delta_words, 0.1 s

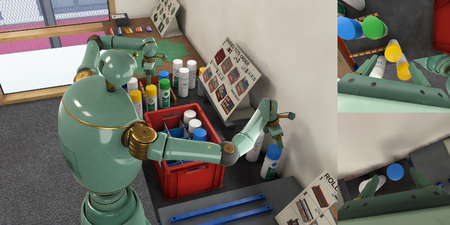R 500 999 1012, 40 91 5, 11 1 -99, 85. L -97 1000 1504, 1 100 0, -16 0 -99, 86. Base. Camera 1264, 0 64 77, 100 -1 0

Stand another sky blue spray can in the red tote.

R down 11 L right 0 B500500500
